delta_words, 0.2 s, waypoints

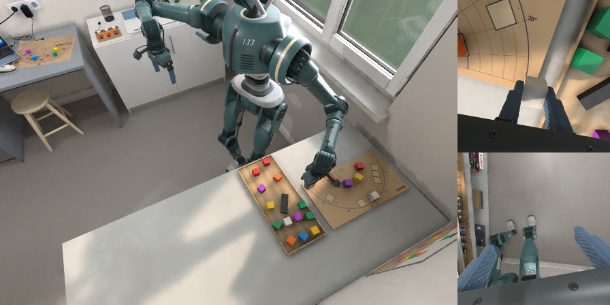R -307 695 880, 0 100 0, -72 0 70, 110. L 332 983 469, -1 100 0, -87 -1 -50, 29. Base. Camera 1050, -3 83 55, 100 3 0

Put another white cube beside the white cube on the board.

R right 0 L right 50 up 3 near 14 cw 1 close 8 B500500500
